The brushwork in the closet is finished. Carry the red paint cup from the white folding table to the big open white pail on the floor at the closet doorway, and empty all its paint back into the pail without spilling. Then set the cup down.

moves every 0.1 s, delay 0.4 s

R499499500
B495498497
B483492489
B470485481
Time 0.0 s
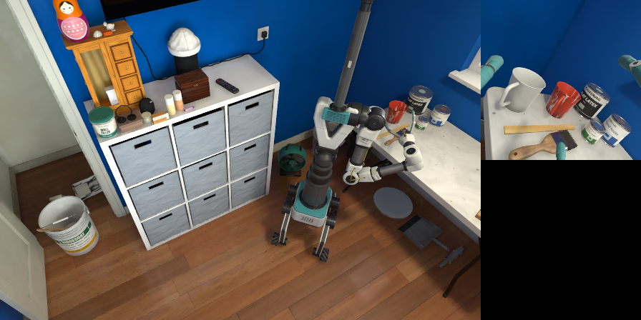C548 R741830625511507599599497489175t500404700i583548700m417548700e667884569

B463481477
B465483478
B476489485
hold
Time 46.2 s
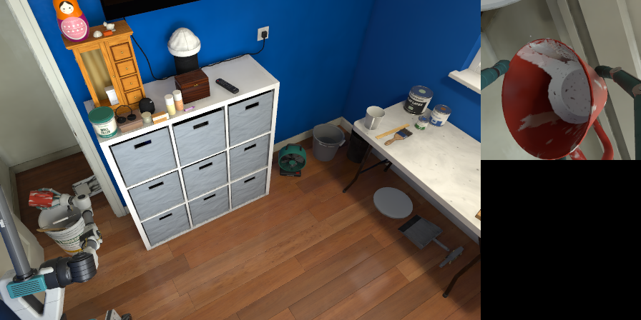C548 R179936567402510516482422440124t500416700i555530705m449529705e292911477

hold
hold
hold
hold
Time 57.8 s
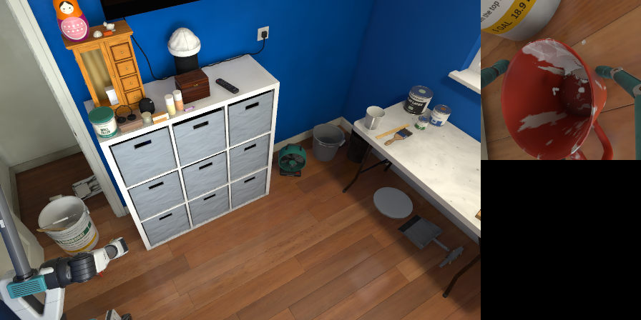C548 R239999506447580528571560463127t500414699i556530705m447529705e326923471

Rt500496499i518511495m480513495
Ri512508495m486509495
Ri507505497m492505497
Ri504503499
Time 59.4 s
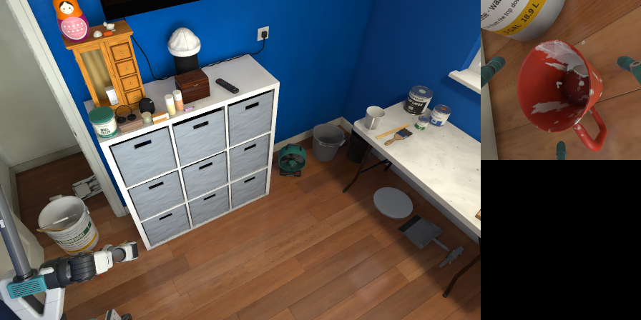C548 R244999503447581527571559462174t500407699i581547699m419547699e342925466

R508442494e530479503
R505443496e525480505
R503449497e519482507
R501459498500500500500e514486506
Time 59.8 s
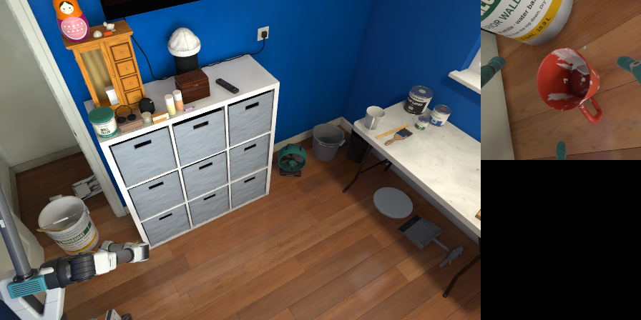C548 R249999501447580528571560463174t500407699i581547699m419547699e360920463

R500471499e508490505
R500483500e504494503
R500492499e501497502
hold
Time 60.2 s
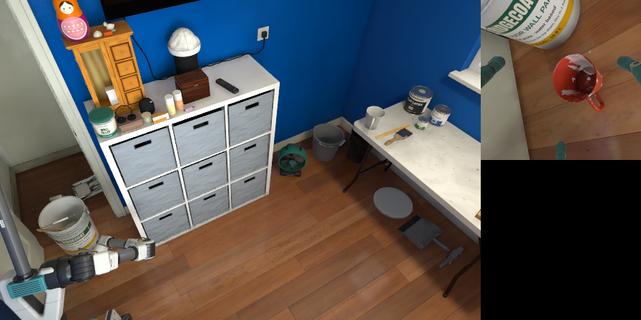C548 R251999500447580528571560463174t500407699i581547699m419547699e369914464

hold
hold
hold
hold
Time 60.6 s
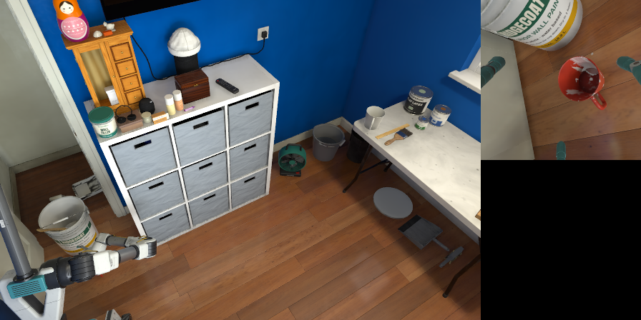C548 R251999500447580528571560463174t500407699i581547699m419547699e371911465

R499499500
hold
R499499500
hold
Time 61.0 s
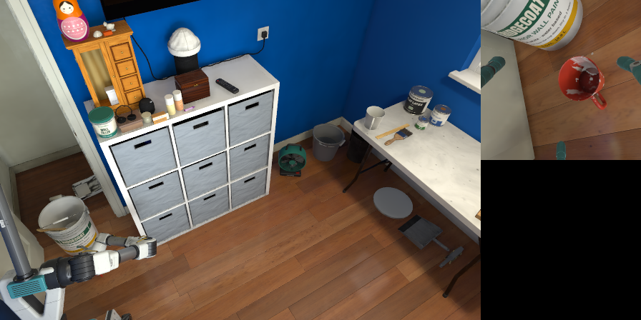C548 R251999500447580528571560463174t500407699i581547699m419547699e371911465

hold
hold
hold
hold
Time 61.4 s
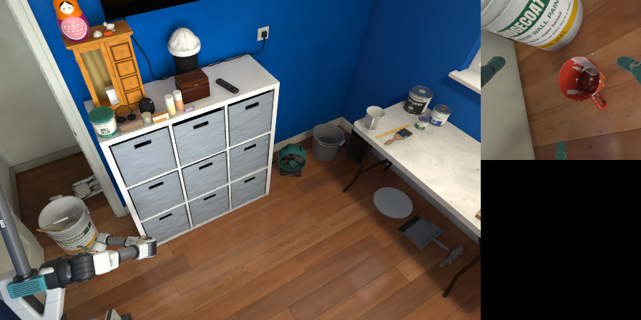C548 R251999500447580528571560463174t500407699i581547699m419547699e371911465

hold
hold
hold
hold
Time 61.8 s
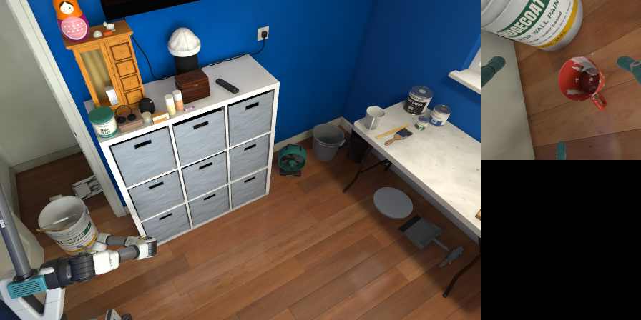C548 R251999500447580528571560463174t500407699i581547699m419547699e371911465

hold
hold
hold
hold
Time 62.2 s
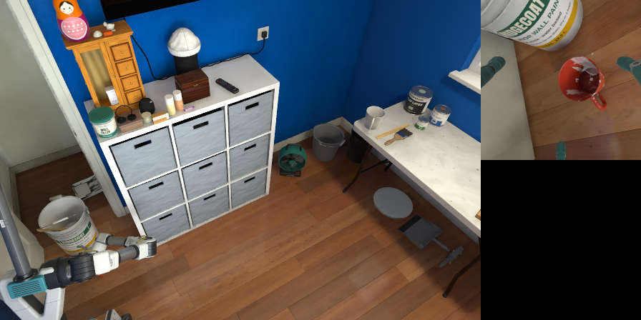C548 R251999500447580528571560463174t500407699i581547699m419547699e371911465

hold
hold
hold
hold
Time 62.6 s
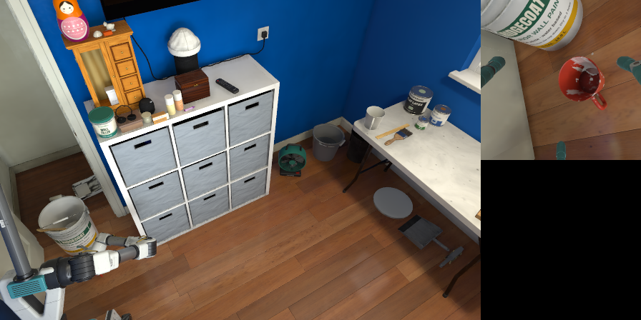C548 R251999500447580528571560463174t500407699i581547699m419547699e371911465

done
